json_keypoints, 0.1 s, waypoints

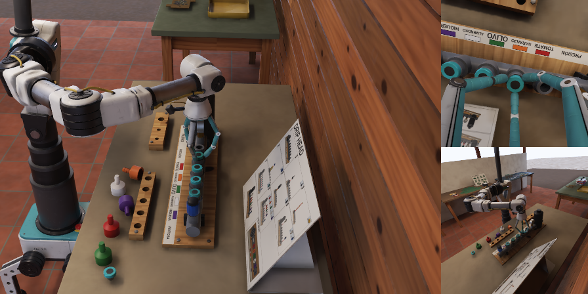R 580 -240 111, 1 0 -100, 32 95 0, 31, tips 0 -20 199, 19 11 199, -20 12 199. Base. Camera 652 -1530 1024, 0 83 -56, 100 2 2
{"arm": {"points": [579.6, -240.7, 231.2, 572.0, -264.7, 111.1, 588.4, -216.1, 111.3], "thumb": [0.0, -20.2, 198.9], "index": [19.4, 11.4, 199.2], "middle": [-20.1, 12.2, 198.9]}, "base": [0.0, 0.0, 0.000]}

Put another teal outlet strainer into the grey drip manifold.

{"arm": {"points": [574.6, -250.8, 245.4, 566.5, -276.8, 125.3, 583.1, -224.0, 125.5], "thumb": [0.0, -24.1, 199.0], "index": [22.2, 13.1, 199.2], "middle": [-23.2, 13.9, 198.9]}, "base": [0.0, -0.3, 0.000]}
